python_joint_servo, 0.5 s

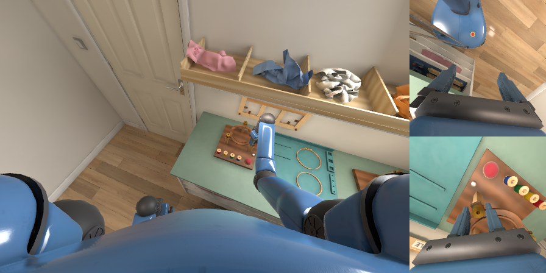R joints 13 22 79 0 -101 -34, 557 -323 966, -1 0 -100, -36 93 1, 36. L joints -3 -46 136 0 -90 3, 161 212 946, 0 0 -100, 0 100 0, 94. Torso joints 822. Base. Camera 100 0 1735, 55 0 -84, 0 -100 0
right.servo_j([0.223, 0.389, 1.374, 0.003, -1.770, -0.593])
right.gripper.move(0.036)
left.servo_j([-0.047, -0.808, 2.372, 0.000, -1.564, 0.047])
left.gripper.move(0.094)
torso.move(0.822)
base.move(0.000, 0.000, 0.000)

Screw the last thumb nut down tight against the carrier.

right.servo_j([0.220, 0.389, 1.374, -0.003, -1.770, -1.646])
